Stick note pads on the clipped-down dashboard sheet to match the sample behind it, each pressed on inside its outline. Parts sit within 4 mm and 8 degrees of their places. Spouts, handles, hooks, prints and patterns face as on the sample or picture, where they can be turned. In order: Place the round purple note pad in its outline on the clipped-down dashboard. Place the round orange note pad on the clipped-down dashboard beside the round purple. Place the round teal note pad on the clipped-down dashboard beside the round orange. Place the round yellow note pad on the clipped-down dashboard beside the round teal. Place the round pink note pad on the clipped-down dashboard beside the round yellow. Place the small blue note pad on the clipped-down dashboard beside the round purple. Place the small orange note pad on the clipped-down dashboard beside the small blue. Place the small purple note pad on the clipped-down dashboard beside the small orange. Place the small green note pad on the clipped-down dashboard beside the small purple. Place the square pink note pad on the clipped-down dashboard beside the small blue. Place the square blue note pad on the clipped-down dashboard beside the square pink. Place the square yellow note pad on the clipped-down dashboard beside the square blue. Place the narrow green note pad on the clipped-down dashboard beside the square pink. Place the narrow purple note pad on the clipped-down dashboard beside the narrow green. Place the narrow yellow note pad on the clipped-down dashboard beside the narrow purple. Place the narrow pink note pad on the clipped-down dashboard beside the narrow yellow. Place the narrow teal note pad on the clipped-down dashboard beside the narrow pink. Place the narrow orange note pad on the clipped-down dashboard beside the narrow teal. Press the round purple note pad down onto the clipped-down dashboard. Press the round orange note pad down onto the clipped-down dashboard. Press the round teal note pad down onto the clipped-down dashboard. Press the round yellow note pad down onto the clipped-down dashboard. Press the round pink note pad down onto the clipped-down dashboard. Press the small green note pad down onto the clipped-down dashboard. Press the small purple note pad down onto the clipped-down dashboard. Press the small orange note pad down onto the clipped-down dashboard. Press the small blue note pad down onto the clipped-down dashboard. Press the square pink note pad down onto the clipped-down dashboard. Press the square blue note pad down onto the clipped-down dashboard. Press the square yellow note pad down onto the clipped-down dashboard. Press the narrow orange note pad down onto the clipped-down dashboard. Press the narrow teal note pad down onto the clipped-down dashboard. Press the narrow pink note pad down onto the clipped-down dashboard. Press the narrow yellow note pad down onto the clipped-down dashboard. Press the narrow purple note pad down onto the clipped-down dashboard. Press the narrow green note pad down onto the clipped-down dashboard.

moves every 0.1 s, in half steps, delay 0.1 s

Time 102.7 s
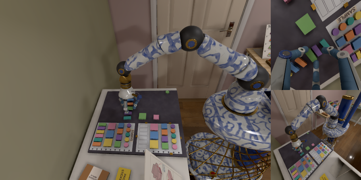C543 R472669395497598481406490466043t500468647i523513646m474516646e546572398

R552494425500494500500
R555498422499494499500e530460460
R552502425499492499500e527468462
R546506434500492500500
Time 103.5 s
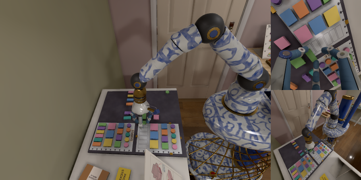C543 R490670370498598480409490459043t500468647i523513646m474516646e556559386

R504502493
hold
hold
R500500500
R500502500
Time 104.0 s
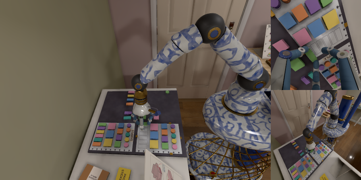C543 R491670368498598480410490458043t500468647i523513646m474516646e556559385

hold
hold
hold
R500506500
R499514501
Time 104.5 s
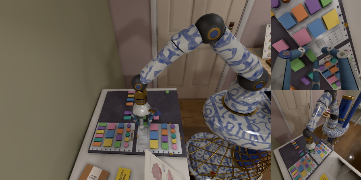C543 R491671368498598480410490458043t500468647i523513646m474516646e556559385

R499516501
R500512500i501500500
R500510500501502501500
R500508500t500501500m501498500
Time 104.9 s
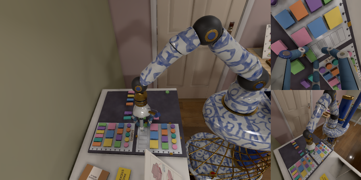C543 R491674368498598480410490459043t500468647i523513646m474516646e554560386

R501502501500500500500i499500500m500499500
Rt500499500i500501500m499500500
R500498500t500498500i501501500m499501500
Rt500497500i502501500m498501500
hold
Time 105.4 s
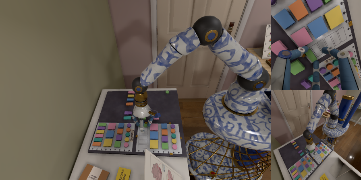C543 R491674368498598480409490459046t500467647i523514646m472517647e554560386

Rt500499500i504502500m499500500
Rt500501500i504502501
Rt500501500
R497496500
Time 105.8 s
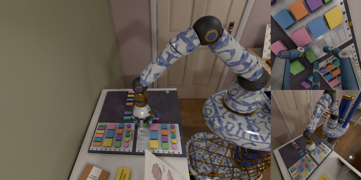C543 R491674368498598480409490459050t500466647i527516646m471517647e554560386

R497492500i502501500
R497486500
R496480502t500498500i503501500m498501500
R493480504t500496500i504502500m496501500
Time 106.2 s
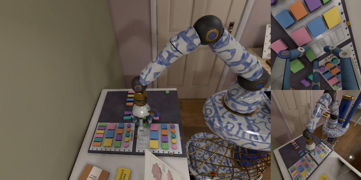C543 R491672368498598480409490459051t500466647i529517647m471517647e555560385

R492484509
R484490520i502501500m498501500
R470492532500502500500
R456496549
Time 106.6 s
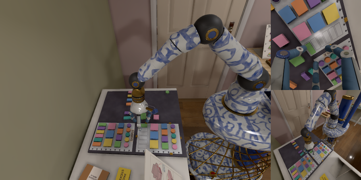C543 R488669371498598480409490459059t500463647i532519647m468519647e555559386

R444498562
R441502565
R444504562500502500500
R455504551
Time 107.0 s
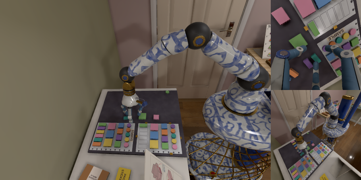C543 R476669384499598480409490460059t500463647i532519647m468519647e549567392

R467506535501502501500
R481506520
R489504512
hold
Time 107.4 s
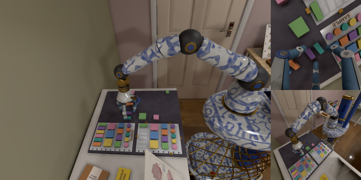C543 R470670391498598480409491461059t500463647i532519647m468519647e544574395

R497500500
hold
R500500500
hold
hold
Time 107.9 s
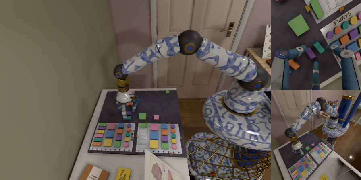C543 R469670391498598480409490461059t500463647i532519647m468519647e544575395

R500506500500502500500
R499514499500504500500
R499518499
R500518500t500503500i497499500m503498500
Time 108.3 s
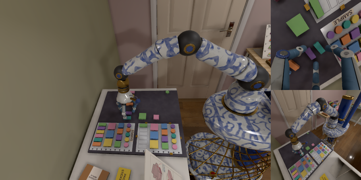C543 R469672391498598480408490462059t500463647i532519647m468519647e543575395

R500514500t500505500i495498500m505497500
R500510500t500505500i495497500
Rt500505500i496497500m505497500
R500504500t500502499i498499499m503498499
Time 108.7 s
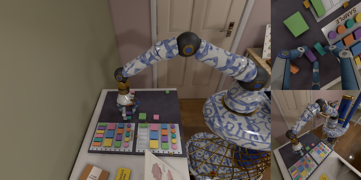C543 R469675391497598481408490462050t500467647i528516647m471517647e543577396

hold
Rt500503499i498499499m502498499
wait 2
R499500499
R499496499
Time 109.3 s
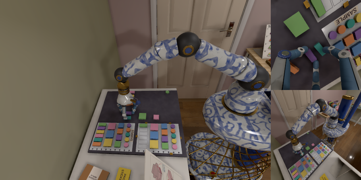C543 R469675391498598481408491462046t500467646i525515646m473516646e542577396

R500492500
R501482499
R504474496
R511476486
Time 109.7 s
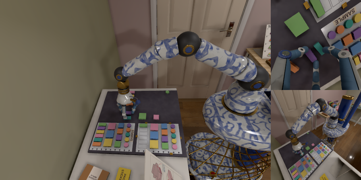C543 R469673391498598480408490462046t500468646i525515646m473516646e543576395

R520482473500498500500
R534486455500496500500
R545490444
R552494434499498499500
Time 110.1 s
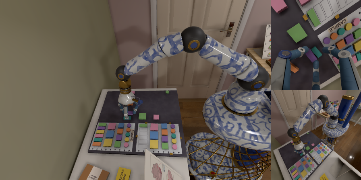C543 R473669385498598480408490461045t500468646i525515646m473516646e547570393

R553498429499498499500
R551502432500496500500
R546506439
R537508452
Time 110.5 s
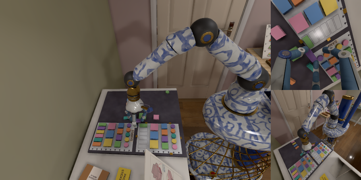C543 R484669371498598480409490459045t500468646i525515646m473516646e553562387

R526506467499498499500
R515504481
R508504488
hold
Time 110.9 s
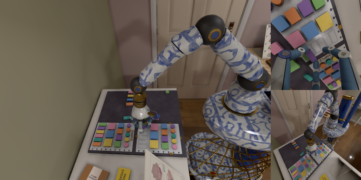C543 R491670363498598480410490458045t500468646i525515646m473516646e556559384

R501502499
hold
hold
hold
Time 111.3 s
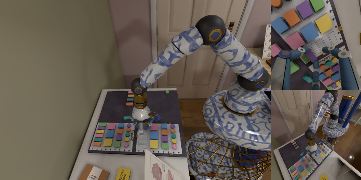C543 R491671362498598480410490458045t500468646i525515646m473516646e556559383

R501508501
R501514501
R500516500
R500514500
R501510499
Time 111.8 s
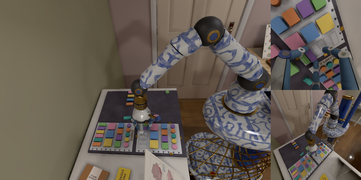C543 R491673363499598480410490458045t500468646i525515646m473516646e554560383

R501508499t500501500m501499500
R500502500
Rt500499500m499500500
Ri501501500m499500500
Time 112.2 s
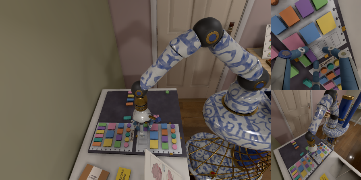C543 R491675362499598480410490458046t500468646i525515646m473516646e554561383

Rt500499500
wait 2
R499494501
R497490500m499500500
R496486499
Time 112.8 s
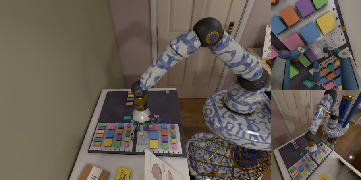C543 R491674363499598480410490458048t500467646i526516646m472517646e554561383

R496482502t500498500i502501500m498501500
R496480504t500496500i504502500m497502500
R495482511i505502500m497502500
R492486526i504502501
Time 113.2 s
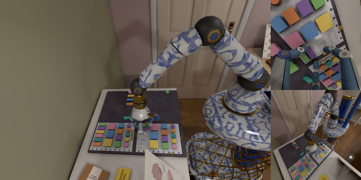C543 R490671363498598480410490458052t500465646i528516646m470518646e555560383

R488490544m498501500
R482494566m499500500
R477496583i501501500
R473496596
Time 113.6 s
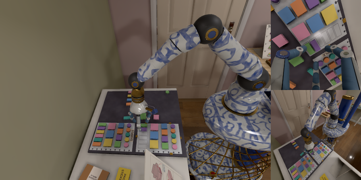C543 R488669372499598480410490458058t500463646i532518647m468519647e555560388

R473498601
R472500603501502501500
R472500603
R473500604e480534539
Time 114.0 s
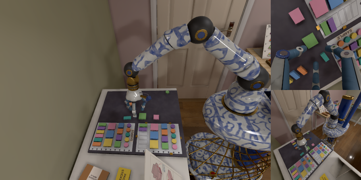C543 R481668393498598480410490459058t500463646i532519646m468519647e552564397

R472504603
R473506596
R477506586
R482506566
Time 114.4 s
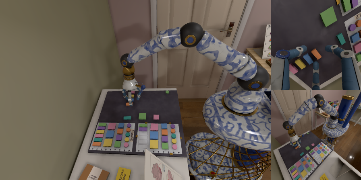C543 R476669412498598480409490459058t500463646i532519646m468519647e547573407

R487506546500502500500
R492504529
R496504516
R499502507
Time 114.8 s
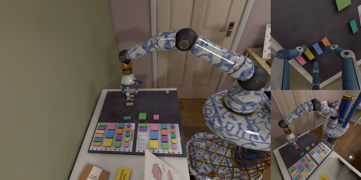C543 R472670426498598480409490460058t500463646i532519646m468519647e545580412

hold
hold
hold
R497508500
R497516500500502500500
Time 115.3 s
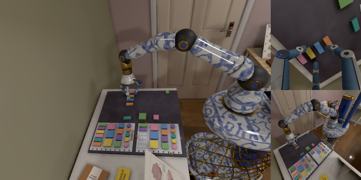C543 R472670427498598480409490460058t500463646i532519646m468519647e545580413

R497518500
R500516500t500502500i498498500m502499500
R500514500t500504500i496497500m504498500
R500510500t500504500
